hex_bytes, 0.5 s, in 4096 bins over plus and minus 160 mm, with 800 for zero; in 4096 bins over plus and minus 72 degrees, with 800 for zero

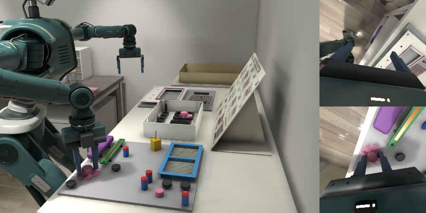R -213 429 753, 0 100 0, 89 0 46, 36. L -159 329 1576, 0 100 -1, 100 0 10, 110. Base. Camera 462, -1 32 95, 100 2 0

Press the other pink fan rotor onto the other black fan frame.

800800804800800800FEF800800800800800800000800800800
